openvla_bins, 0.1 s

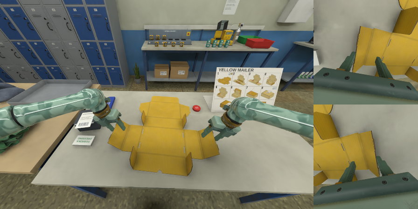R 265 157 515, -26 70 67, 96 26 10, 62. L -206 126 551, 26 72 64, 96 -12 -25, 60. Base. Head 5 43. Camera 1323, 0 -74 -67

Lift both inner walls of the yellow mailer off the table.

129 125 125 128 126 130 140 127 125 125 127 130 125 135 128 128 128 128 128
